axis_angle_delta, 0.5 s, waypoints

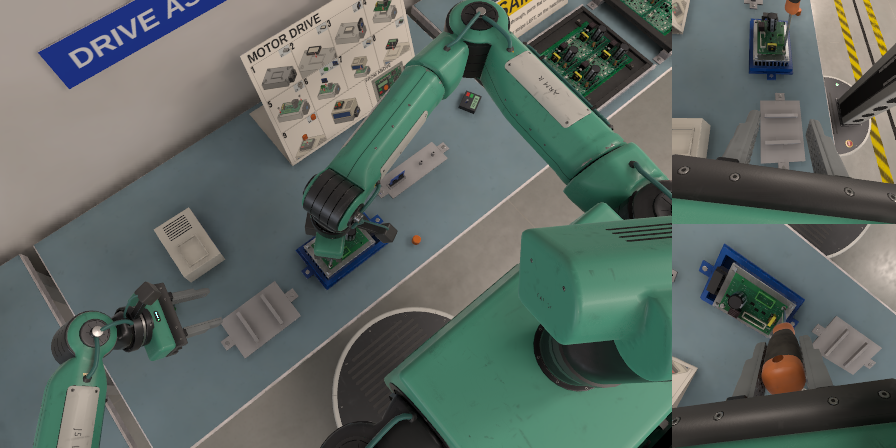R 388 63 214, 1 1 -100, -69 72 0, 32. L 426 312 223, -13 -72 -68, -98 18 -1, 48. Base. Camera 174 228 1064, 27 -22 -94, -62 -79 1

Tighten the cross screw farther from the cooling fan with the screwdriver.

right position: 0.0 -0.2 -0.7; rotation: 0.00 -0.01 1.00 25.7; gripper: 1.2
left position: -0.1 0.0 0.0; rotation: -0.22 0.80 0.56 0.4
base: 0.0 0.0 0.0
